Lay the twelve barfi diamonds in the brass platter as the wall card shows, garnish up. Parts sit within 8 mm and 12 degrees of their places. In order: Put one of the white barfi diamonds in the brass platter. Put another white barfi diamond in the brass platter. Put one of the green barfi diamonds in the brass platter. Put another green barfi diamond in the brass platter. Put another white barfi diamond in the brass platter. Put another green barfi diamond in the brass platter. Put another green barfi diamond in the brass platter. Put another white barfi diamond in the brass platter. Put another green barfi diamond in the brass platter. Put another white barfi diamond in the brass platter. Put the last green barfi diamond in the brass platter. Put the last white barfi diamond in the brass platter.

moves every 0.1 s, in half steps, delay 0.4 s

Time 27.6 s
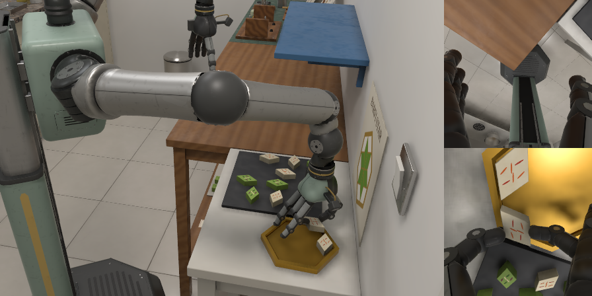C532 R554679451500600499403500475025t500476629i523590639m500520631r477588640e493579420 L485619582500600501535501406126t500576645i523426647m500426647r477426647e421534621

Rt500499500m500501500
Rt500498500i500502499
Rt500498500m500501500
Rt500496500m500503500
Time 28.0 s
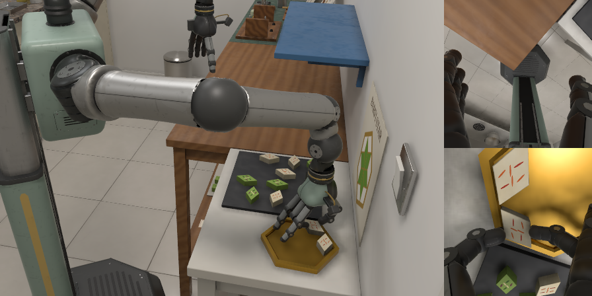C532 R554681451500600500403500475026t500477629i523588640m500520631r477588640e493581419 L485619582500600501535501406126t500576645i523426647m500426647r477426647e421534621

Rm500504500
Rt500498501m500503501
Rt500500501i500506496m500502500r500505497
Rt500501500i500510493r500510493
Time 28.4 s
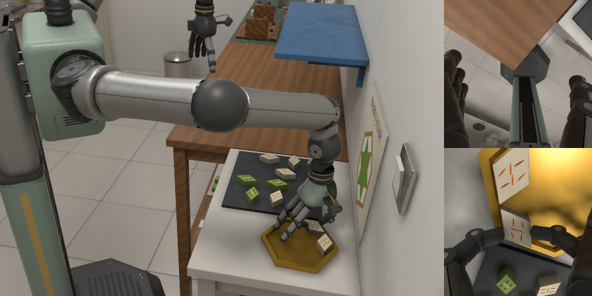C532 R554682451500600500403500475029t500475629i523590640m500521630r477588640e493582419 L485619582500600501535501406126t500576645i523426647m500426647r477426647e421534621

Ri500507494m500500499r500511492
Ri500505496r500509493
Rt500501500i500507494m500499500
Rr500503497
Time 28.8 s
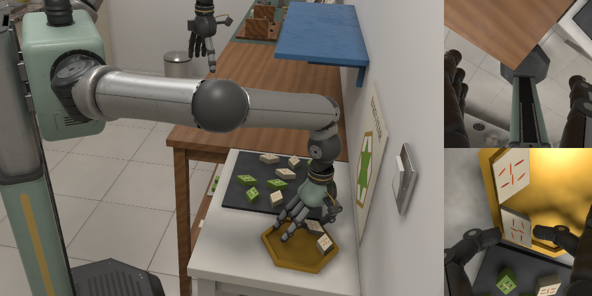C532 R554682451500600500403500475034t500473629i523591639m500525631r477591638e493582419 L485619582500600501535501406126t500576645i523426647m500426647r477426647e421534621

R496496502
R495484504500496500500
R492472508500494500500i500501499r500501499
R478466526500490500500
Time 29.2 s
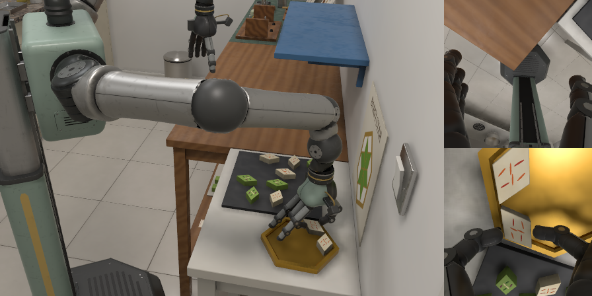C532 R554682451500600500403500475033t500474629i523599632m500524630r477601631e493582419 L485619582500600501535501406126t500576645i523426647m500426647r477426647e421534621

R461468547498488501500
R448474567498486501500
R437478583500486500500
R432486587500486500500e507486517
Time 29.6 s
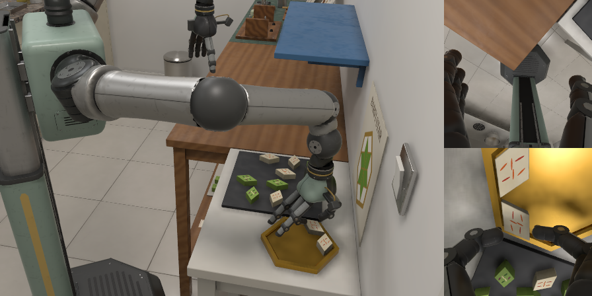C532 R553678453500600500404500472032t500474629i523602630m500524630r477602629e492581419 L485619582500600501535501406126t500576645i523426647m500426647r477426647e421534621

R430492587500486500500e513488527
R432496587501486502500e518492534
R431500589501486502500e521492541
R431504589500486500500e523490551
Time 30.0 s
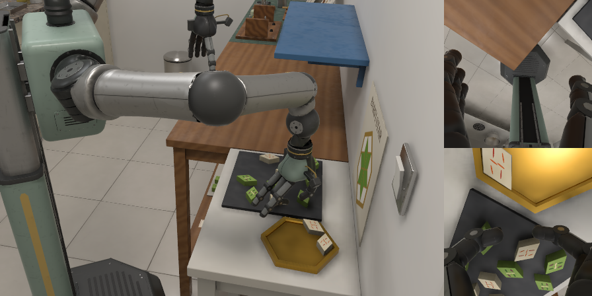C532 R542673468501600500408500462032t500474629i523602629m500524630r477602629e492578419 L485619582500600501535501406126t500576645i523426647m500426647r477426647e421534621

R430508587500486500500
R443514571501486502500
R456520555503486501500
R473522535503488501500
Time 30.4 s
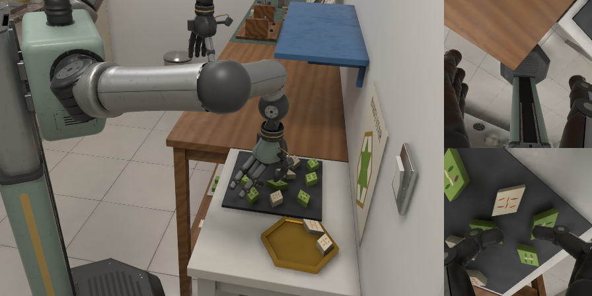C532 R527673487500600499412500452032t500474629i523602629m500524630r477602629e495575425 L485619582500600501535501406126t500576645i523426647m500426647r477426647e421534621

R486520514500490500500
R496512502
hold
hold
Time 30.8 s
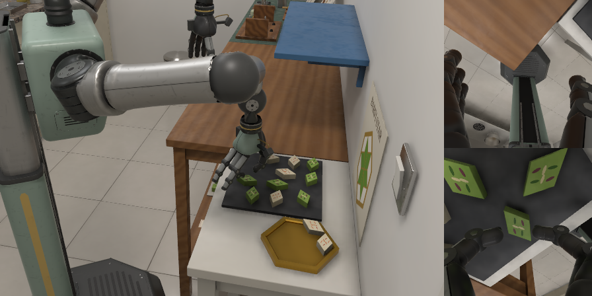C532 R516677501500600500418500443032t500474629i523602629m500524630r477602629e499576435 L485619582500600501535501406126t500576645i523426647m500426647r477426647e421534621

hold
hold
hold
hold
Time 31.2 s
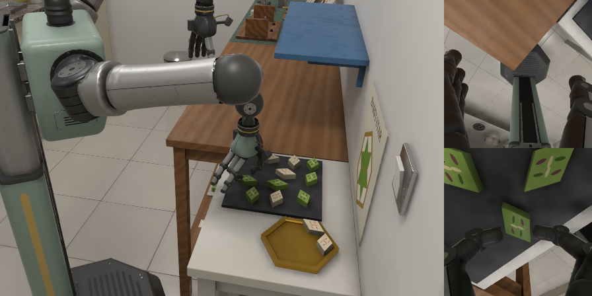C532 R516679502500600499419500441032t500474629i523602629m500524630r477602629e501577437 L485619582500600501535501406126t500576645i523426647m500426647r477426647e421534621

hold
R499508498
R498514496500498500500t500502500m500498500
R497510499t500505500m500495500
hold
Rt500504500m500495500
R497498499t500500499m500498499r500500501
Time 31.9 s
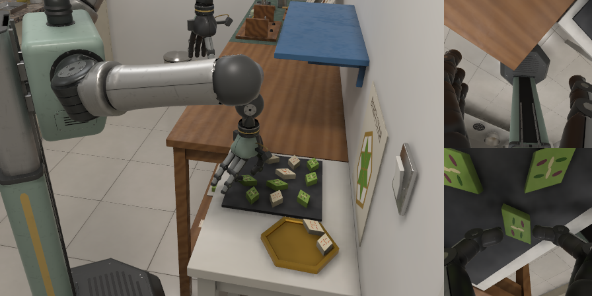C532 R516680502500600500420500441032t500474629i523602629m500524630r477602629e501577437 L485619582500600501535501406126t500576645i523426647m500426647r477426647e421534621

Rt500500499i500495504m500496498r500496503
Ri500494505r500494505
R498492501t500502499i500494505m500496499r500494505
R499480498i500494505r500495504
